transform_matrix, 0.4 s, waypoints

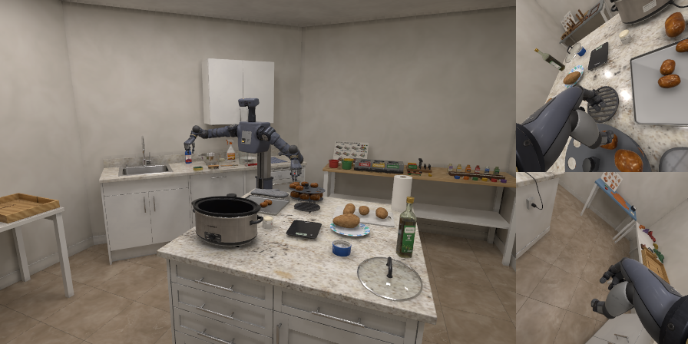R 520 -291 288, 0 -1 -100, 97 26 0, 22, tips 15 21 124, 15 73 126, 7 43 74, -10 40 66, -21 39 59. L 272 667 180, 0 0 -100, -64 -77 0, 47, tips 14 -16 124, 24 -78 125, 6 -78 126, -10 -41 66, -21 -39 60. Base. Camera 1956 1990 715, -69 -69 -22, -71 71 0
right matrix: -0.259 0.966 -0.001 0.520 0.966 0.259 -0.007 -0.291 -0.006 -0.003 -1.000 0.288; gripper: 0.022; thumb: 0.015 0.021 0.124; index: 0.015 0.073 0.126; middle: 0.007 0.043 0.074; ring: -0.010 0.040 0.066; little: -0.021 0.039 0.059
left matrix: 0.769 -0.639 -0.003 0.272 -0.639 -0.769 0.002 0.667 -0.004 0.000 -1.000 0.180; gripper: 0.047; thumb: 0.014 -0.016 0.124; index: 0.024 -0.078 0.125; middle: 0.006 -0.078 0.126; ring: -0.010 -0.041 0.066; little: -0.021 -0.039 0.060
base: 0.000 0.000 0.000

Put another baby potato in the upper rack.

right matrix: -0.259 0.966 -0.002 0.520 0.966 0.259 -0.006 -0.291 -0.006 -0.004 -1.000 0.288; middle: 0.007 0.043 0.075; little: -0.022 0.039 0.059
left matrix: 0.934 -0.357 -0.002 0.419 -0.357 -0.934 0.000 0.629 -0.002 0.001 -1.000 0.178; gripper: 0.048; thumb: 0.015 -0.014 0.124; index: 0.024 -0.079 0.125; middle: 0.006 -0.079 0.125
